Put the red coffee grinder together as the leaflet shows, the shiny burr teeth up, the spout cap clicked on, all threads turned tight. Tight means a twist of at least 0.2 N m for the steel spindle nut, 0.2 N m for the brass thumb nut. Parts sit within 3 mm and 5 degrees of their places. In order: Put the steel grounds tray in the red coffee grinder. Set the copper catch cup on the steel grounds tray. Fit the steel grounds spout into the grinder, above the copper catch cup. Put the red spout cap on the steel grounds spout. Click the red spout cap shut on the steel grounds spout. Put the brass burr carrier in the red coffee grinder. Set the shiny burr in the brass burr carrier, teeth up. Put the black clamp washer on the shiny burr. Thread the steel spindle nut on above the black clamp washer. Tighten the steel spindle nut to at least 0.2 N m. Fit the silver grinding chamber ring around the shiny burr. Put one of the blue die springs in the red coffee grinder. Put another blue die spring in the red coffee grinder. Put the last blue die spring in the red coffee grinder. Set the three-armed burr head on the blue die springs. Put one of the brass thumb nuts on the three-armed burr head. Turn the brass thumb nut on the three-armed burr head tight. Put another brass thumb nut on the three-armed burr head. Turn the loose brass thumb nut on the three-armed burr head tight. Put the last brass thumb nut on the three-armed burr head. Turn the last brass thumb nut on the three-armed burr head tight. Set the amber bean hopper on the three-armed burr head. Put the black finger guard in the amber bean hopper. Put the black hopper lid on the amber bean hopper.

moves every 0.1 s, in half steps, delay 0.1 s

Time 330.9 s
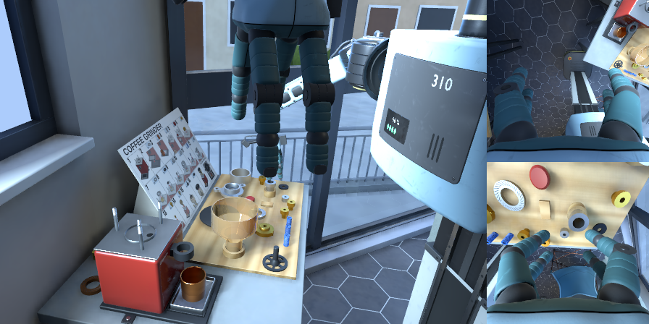C524 R531627513521598497512501599050t519467631i519533631m481533631r481467631e583531503 L508525327500600500482500598112t519566631i519434631m481434631r481566631e561484273

R504516509e492502502
R502504502e498500500
Re498500500
hold
hold
R502510498
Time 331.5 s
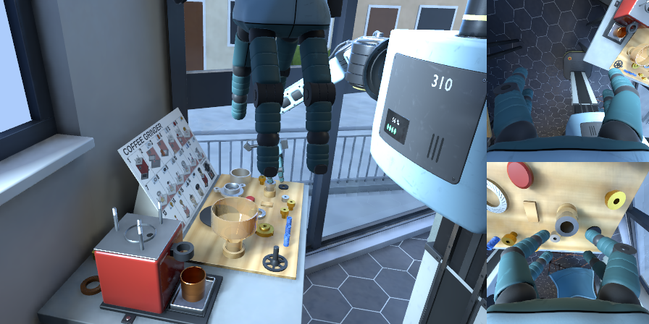C524 R532631517521598498511500599050t519467631i519533631m481533631r481467631e581532503 L508525327500600500482500598112t519566631i519434631m481434631r481566631e561484273

R502524498e473492505
R501532496e465490507
R504532497e464490505
R502522498
hold
